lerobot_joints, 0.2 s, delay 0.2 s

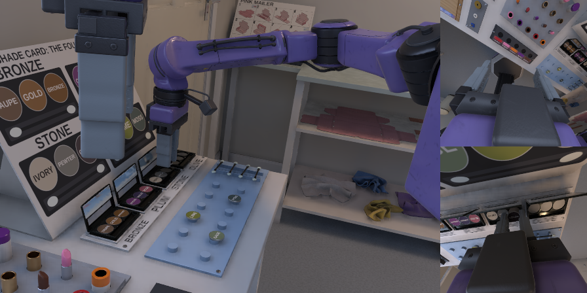R joints 55 86 116 96 -64 -97 62, 447 -507 37, 0 0 -100, -39 -92 0, 25. L joints 146 -5 38 72 11 -93 67, 514 0 294, 0 0 -100, 0 -100 0, 94. Torso joints 624. Base. Camera 480 336 409, -16 -92 -37, -99 13 10
{"right_j1.pos": 54.8, "right_j2.pos": 85.6, "right_j3.pos": 115.6, "right_j4.pos": 95.6, "right_j5.pos": -64.0, "right_j6.pos": -96.9, "right_j7.pos": 62.3, "right_grip.pos": 27, "left_j1.pos": 146.2, "left_j2.pos": -4.9, "left_j3.pos": 38.3, "left_j4.pos": 72.5, "left_j5.pos": 10.6, "left_j6.pos": -93.1, "left_j7.pos": 66.8, "left_grip.pos": 100, "t1.pos": 623.7, "forward.pos": 0.0, "left.pos": 0.0, "turn_left.pos": 0.0}

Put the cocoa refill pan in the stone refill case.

{"right_j1.pos": 54.3, "right_j2.pos": 85.6, "right_j3.pos": 115.1, "right_j4.pos": 95.3, "right_j5.pos": -64.9, "right_j6.pos": -95.6, "right_j7.pos": 61.6, "right_grip.pos": 24, "left_j1.pos": 146.2, "left_j2.pos": -4.9, "left_j3.pos": 38.3, "left_j4.pos": 72.5, "left_j5.pos": 10.7, "left_j6.pos": -93.2, "left_j7.pos": 66.8, "left_grip.pos": 100, "t1.pos": 623.7, "forward.pos": 0.1, "left.pos": 0.0, "turn_left.pos": 0.0}
